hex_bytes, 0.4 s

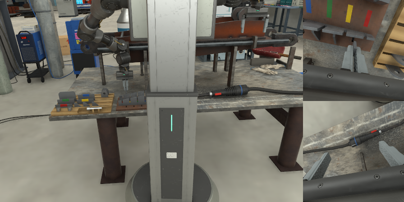R 569 215 1363, 0 100 0, -100 0 8, 110. L -196 588 1481, 0 100 -1, -100 0 -5, 5. Base. Camera 678, -1 42 91, 100 4 0

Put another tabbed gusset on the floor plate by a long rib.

8008008008008008000008317FD983800800800FFC800800800
